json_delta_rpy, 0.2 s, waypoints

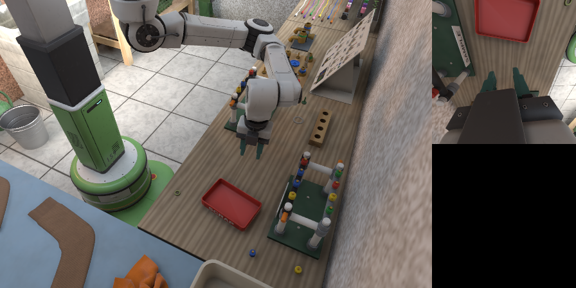R 711 -53 161, -1 0 -100, -99 -15 1, 39. Base. Camera 864 -631 837, -29 61 -74, 90 43 1

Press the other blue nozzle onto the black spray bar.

{"arm": {"position": {"x": 43.4, "y": -90.1, "z": -20.0}, "rotation": {"roll": -0.1, "pitch": -0.2, "yaw": 2.7}}, "base": {"forward": 0.0, "left": 0.1, "turn_left": 0.0}}
